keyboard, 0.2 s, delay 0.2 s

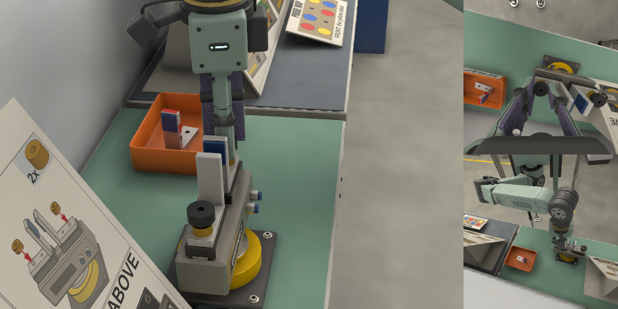R -25 386 610, 0 100 0, 4 0 -100, 24. Camera 523, -3 56 83, 100 5 0

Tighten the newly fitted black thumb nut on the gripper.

> e24 x24
